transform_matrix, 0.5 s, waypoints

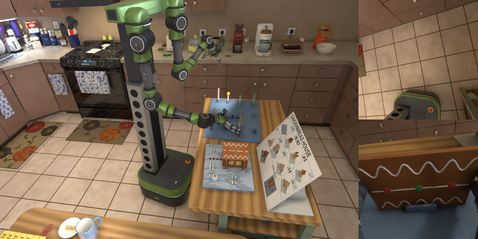R 620 -65 61, 95 19 -24, 20 -98 0, 126, tips 0 -73 146, 12 73 146, -12 73 147. L 229 574 206, -26 49 -83, 95 -2 -30, 126, tips 0 83 140, 12 -83 141, -12 -82 142. Base. Camera 809 -1265 942, -37 73 -57, 91 42 -6
right matrix: 0.236 0.197 0.952 0.620 0.043 -0.980 0.192 -0.065 0.971 -0.004 -0.240 0.061; gripper: 0.126; thumb: 0.000 -0.073 0.146; index: 0.012 0.073 0.146; middle: -0.012 0.073 0.147
left matrix: 0.162 0.953 -0.256 0.229 0.873 -0.018 0.488 0.574 0.460 -0.302 -0.835 0.206; gripper: 0.126; thumb: 0.000 0.083 0.140; index: 0.012 -0.083 0.141; middle: -0.012 -0.082 0.142
base: 0.000 0.000 0.000

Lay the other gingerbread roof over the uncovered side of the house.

right matrix: 0.249 0.180 0.952 0.622 0.045 -0.984 0.174 -0.068 0.967 0.000 -0.253 0.091; gripper: 0.114; thumb: 0.000 -0.060 0.149; index: 0.012 0.063 0.149; middle: -0.012 0.063 0.150
left matrix: 0.162 0.953 -0.255 0.229 0.872 -0.018 0.488 0.574 0.461 -0.302 -0.834 0.206
